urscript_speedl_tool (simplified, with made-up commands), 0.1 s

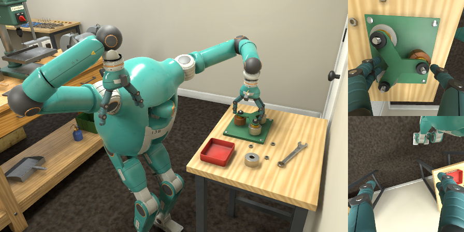R -191 430 789, 0 100 0, 68 0 73, 126, tips 0 -75 146, 12 74 147, -12 74 147. L 309 663 1137, -1 100 1, -88 -1 48, 104, tips 0 61 145, 12 -60 147, -12 -60 146. Base. Camera 1591, -3 50 87, 100 5 0

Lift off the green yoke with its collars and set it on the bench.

right: speedl(in_tool([0.000, 0.000, 0.000, 0.00, 0.00, 0.00]), a=5)
right: rq_move(0)
right: set_thumb([0.000, 0.000, 0.000])
right: set_index([0.000, 0.000, 0.000])
right: set_middle([0.000, 0.000, 0.000])
left: speedl(in_tool([0.000, 0.000, 0.000, 0.00, 0.00, 0.00]), a=5)
left: rq_move(67)
left: set_thumb([0.000, -0.092, 0.001])
left: set_index([0.000, 0.078, 0.000])
left: set_middle([0.000, 0.096, 0.000])
set_base([0.000, 0.000, 0.00])
